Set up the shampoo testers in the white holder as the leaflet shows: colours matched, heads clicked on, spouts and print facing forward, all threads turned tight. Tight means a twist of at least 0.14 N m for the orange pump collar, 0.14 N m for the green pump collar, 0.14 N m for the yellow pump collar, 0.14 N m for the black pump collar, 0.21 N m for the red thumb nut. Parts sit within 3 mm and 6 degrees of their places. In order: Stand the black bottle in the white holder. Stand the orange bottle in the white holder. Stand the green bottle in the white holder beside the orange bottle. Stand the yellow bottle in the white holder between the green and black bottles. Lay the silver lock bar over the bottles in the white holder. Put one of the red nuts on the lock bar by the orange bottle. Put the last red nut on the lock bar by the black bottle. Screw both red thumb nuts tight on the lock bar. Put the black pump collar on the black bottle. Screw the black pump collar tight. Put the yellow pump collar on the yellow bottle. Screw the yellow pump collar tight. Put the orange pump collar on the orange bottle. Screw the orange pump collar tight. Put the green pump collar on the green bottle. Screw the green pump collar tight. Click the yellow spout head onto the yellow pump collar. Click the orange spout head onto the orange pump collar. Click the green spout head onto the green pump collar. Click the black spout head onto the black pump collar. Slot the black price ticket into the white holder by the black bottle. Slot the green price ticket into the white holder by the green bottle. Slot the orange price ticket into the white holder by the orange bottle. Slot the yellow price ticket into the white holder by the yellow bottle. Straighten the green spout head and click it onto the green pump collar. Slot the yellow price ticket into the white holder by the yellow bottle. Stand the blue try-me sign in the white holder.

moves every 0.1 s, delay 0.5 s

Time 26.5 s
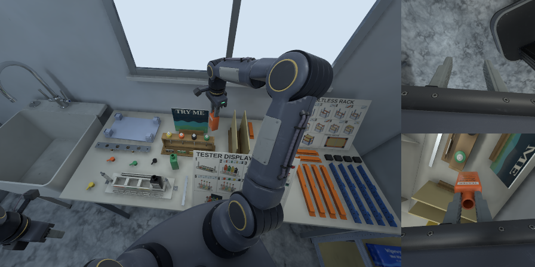C552 R511632382501600501452500588020e547542319 L374656264500600500600500491050e408537227 E475552

R454504471500489500500
R454504471500489501500
R454504471500489501500
R453504471500489500500
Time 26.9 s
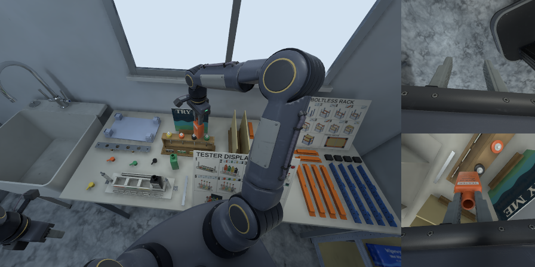C552 R491634370500600500439500579020e541542320 L374656264500600500600500491050e408537227 E475552

R454505471500488500500
R454506472500488500500
R453508473500488501500
R452511474500488501500
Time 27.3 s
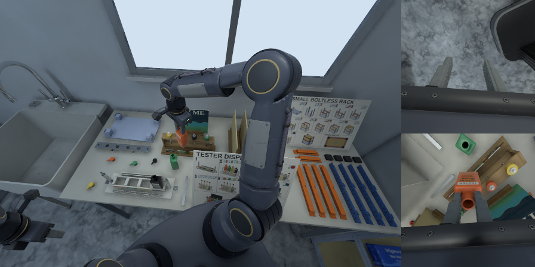C552 R472636358500600500427500568020e531543322 L374656264500600500600500491050e408537227 E475552

R453513476500488501500
R454515479500488500500
R453518480500488500500
R454520481500488501500
